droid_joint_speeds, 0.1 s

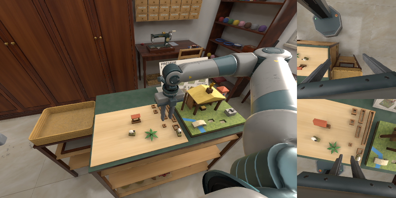R joints 99 63 -105 131 -91 83 77, 451 -310 951, -1 -1 -100, -16 -99 1, 32. L joints 114 61 -89 122 -68 102 -116, 463 317 1150, 0 0 -100, 0 100 0, 128. Torso joints 715. Base. Head -27 41. Camera 130 -38 1448, 67 -34 -66, -45 -89 0

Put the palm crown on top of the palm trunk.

[-0.17, -0.36, -0.06, -0.07, -0.18, -0.15, 0.31, 0.75, 0.00, 0.00, 0.00, 0.01, 0.00, 0.00, 0.00, 0.00, 0.002, 0.000, 0.000, 0.00, 0.00, 0.00]
